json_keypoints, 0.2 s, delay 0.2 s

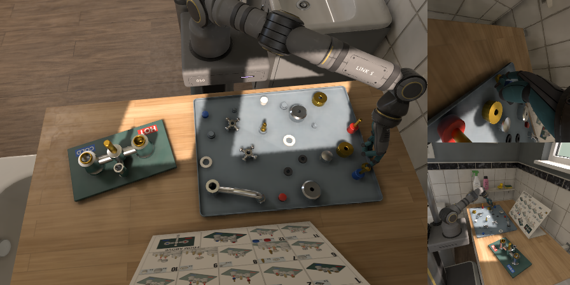R 472 395 871, -14 -37 -92, 97 13 -20, 0, tips 28 66 80, 25 93 102, 5 33 54. Base. Camera 747 -16 1600, -42 0 -91, 7 100 -3
{"arm": {"points": [487.9, 439.4, 981.4, 461.9, 393.2, 873.3, 481.3, 395.9, 869.4], "thumb": [27.9, 65.9, 79.6], "index": [24.6, 92.7, 101.6], "middle": [4.9, 33.3, 53.8]}, "base": [0.0, 0.0, 0.000]}

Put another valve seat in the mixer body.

{"arm": {"points": [488.0, 442.1, 981.9, 462.1, 395.9, 873.8, 481.5, 398.6, 869.8], "thumb": [28.1, 65.7, 79.5], "index": [23.6, 91.4, 102.0], "middle": [4.9, 33.3, 53.7]}, "base": [0.1, 0.0, 0.000]}
